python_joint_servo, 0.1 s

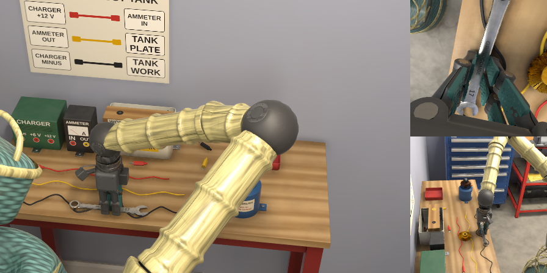R joints 128 30 53 123 -69 -61 -19, 581 -51 798, 0 0 -100, 99 11 1, 18. Torso joints 433. Camera -654 -541 2111, 76 15 -63, 22 -98 3
arm.servo_j([2.234, 0.531, 0.925, 2.154, -1.203, -1.065, -0.340])
arm.gripper.move(0.018)
torso.move(0.433)

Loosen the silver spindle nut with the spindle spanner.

arm.servo_j([2.240, 0.537, 0.928, 2.155, -1.194, -1.067, -0.344])
arm.gripper.move(0.000)
